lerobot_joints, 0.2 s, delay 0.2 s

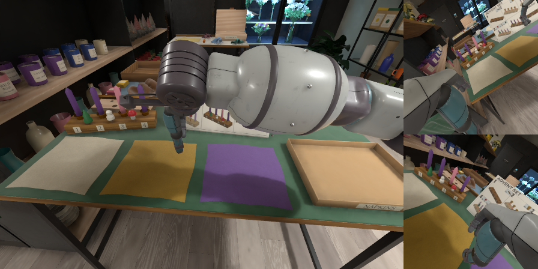R joints 123 25 -80 119 55 -93 78, 660 101 125, 1 0 -100, 98 22 1, 44, tips 21 25 153, 30 90 155, 5 90 154. L joints 0 56 73 129 82 -93 6, 422 590 151, 1 -2 -100, -100 2 -1, 119, tips 21 13 152, 30 -130 154, 6 -130 154. Torso joints 283. Base. Head 4 37. Camera 264 6 446, 80 6 -60, 7 -100 0
{"right_j1.pos": 123.1, "right_j2.pos": 25.0, "right_j3.pos": -79.6, "right_j4.pos": 119.5, "right_j5.pos": 55.0, "right_j6.pos": -92.5, "right_j7.pos": 77.9, "right_grip.pos": 37, "right_thumb_x.pos": 20.7, "right_thumb_y.pos": 25.2, "right_thumb_z.pos": 153.0, "right_index_x.pos": 30.1, "right_index_y.pos": 90.1, "right_index_z.pos": 154.7, "right_middle_x.pos": 5.4, "right_middle_y.pos": 90.1, "right_middle_z.pos": 154.1, "left_j1.pos": 0.3, "left_j2.pos": 55.5, "left_j3.pos": 72.6, "left_j4.pos": 129.0, "left_j5.pos": 81.8, "left_j6.pos": -93.2, "left_j7.pos": 5.6, "left_grip.pos": 100, "left_thumb_x.pos": 21.4, "left_thumb_y.pos": 13.5, "left_thumb_z.pos": 151.9, "left_index_x.pos": 29.9, "left_index_y.pos": -129.6, "left_index_z.pos": 153.6, "left_middle_x.pos": 5.7, "left_middle_y.pos": -130.1, "left_middle_z.pos": 154.5, "t1.pos": 283.0, "forward.pos": 0.0, "left.pos": 0.0, "turn_left.pos": 0.0, "pan.pos": 4.0, "tilt.pos": 37.0}

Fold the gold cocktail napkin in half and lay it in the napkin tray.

{"right_j1.pos": 123.0, "right_j2.pos": 25.0, "right_j3.pos": -79.6, "right_j4.pos": 119.5, "right_j5.pos": 54.9, "right_j6.pos": -92.5, "right_j7.pos": 77.9, "right_grip.pos": 37, "right_thumb_x.pos": 20.9, "right_thumb_y.pos": 25.0, "right_thumb_z.pos": 153.0, "right_index_x.pos": 30.0, "right_index_y.pos": 89.3, "right_index_z.pos": 154.7, "right_middle_x.pos": 5.4, "right_middle_y.pos": 89.4, "right_middle_z.pos": 154.0, "left_j1.pos": 4.5, "left_j2.pos": 56.4, "left_j3.pos": 67.2, "left_j4.pos": 129.1, "left_j5.pos": 81.5, "left_j6.pos": -92.1, "left_j7.pos": 6.3, "left_grip.pos": 100, "left_thumb_x.pos": 21.4, "left_thumb_y.pos": 13.5, "left_thumb_z.pos": 151.9, "left_index_x.pos": 29.9, "left_index_y.pos": -129.6, "left_index_z.pos": 153.6, "left_middle_x.pos": 5.7, "left_middle_y.pos": -130.1, "left_middle_z.pos": 154.5, "t1.pos": 283.8, "forward.pos": 0.0, "left.pos": 0.2, "turn_left.pos": 0.0, "pan.pos": 4.0, "tilt.pos": 37.0}
